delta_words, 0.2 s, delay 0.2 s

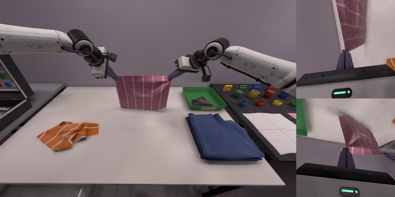R 130 274 520, -42 71 56, -90 -25 -36, 2. L -197 272 523, 9 78 61, -1 62 -79, 2. Base. Head 0 40. Camera 1377, 0 64 77, 100 0 0

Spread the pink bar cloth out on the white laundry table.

R down 30 near 32 tipnear 5 cw 1 tipleft 1 open 3 L down 31 near 33 tipnear 4 close 2 B500500500
